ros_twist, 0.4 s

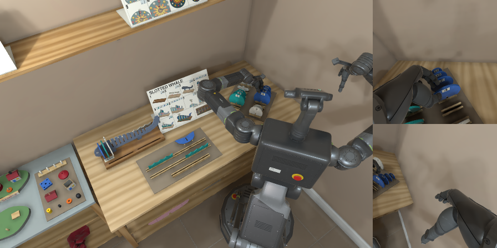R 408 -157 456, 0 0 -100, 100 0 0, 96, tips 15 -12 123, 21 106 124, 4 106 125, -13 107 122, -28 104 102. L 577 218 130, -4 -40 -91, -99 10 0, 20, tips 15 -29 124, 24 -64 126, 6 -64 125, -10 -41 66, -22 -40 59. Base. Camera -738 172 1360, 56 26 -79, 37 -93 -4

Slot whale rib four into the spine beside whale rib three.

right_twist: {linear: {x: 0.000, y: 0.000, z: 0.000}, angular: {x: 0.00, y: 0.00, z: 0.00}}
right_gripper: {position: 0.096}
right_thumb: {thumb_x: 0.000, thumb_y: 0.000, thumb_z: 0.000}
right_index: {index_x: 0.000, index_y: 0.000, index_z: 0.000}
right_middle: {middle_x: 0.000, middle_y: 0.000, middle_z: 0.000}
right_ring: {ring_x: 0.000, ring_y: 0.000, ring_z: 0.000}
right_little: {little_x: 0.000, little_y: 0.000, little_z: 0.000}
left_twist: {linear: {x: 0.002, y: -0.001, z: -0.041}, angular: {x: 0.00, y: 0.00, z: 0.00}}
left_gripper: {position: 0.010}
left_thumb: {thumb_x: 0.000, thumb_y: -0.014, thumb_z: -0.001}
left_index: {index_x: 0.000, index_y: 0.015, index_z: 0.000}
left_middle: {middle_x: 0.000, middle_y: 0.013, middle_z: -0.001}
left_ring: {ring_x: 0.000, ring_y: 0.000, ring_z: 0.000}
left_little: {little_x: 0.000, little_y: 0.000, little_z: 0.000}
cmd_vel: {linear: {x: 0.000, y: 0.000}, angular: {z: 0.000}}
